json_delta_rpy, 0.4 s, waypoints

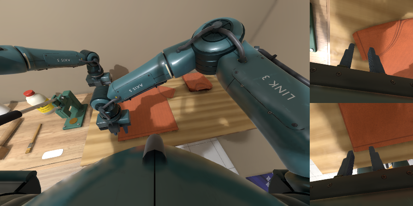R 314 149 849, 0 1 -100, 20 -98 -1, 35. L 557 288 854, 0 0 -100, 21 -98 0, 33. Base. Head 0 49. Camera 107 0 1275, 66 0 -75, 0 -100 0

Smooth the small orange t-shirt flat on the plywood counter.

{"right": {"position": {"x": -6.7, "y": 7.4, "z": -15.9}, "rotation": {"roll": -0.1, "pitch": -0.1, "yaw": 0.4}, "grip": 0.29}, "left": {"position": {"x": 0.1, "y": 2.8, "z": -16.4}, "rotation": {"roll": 0.0, "pitch": -0.1, "yaw": 0.0}}, "base": {"forward": -0.1, "left": 0.2, "turn_left": 0.0}}
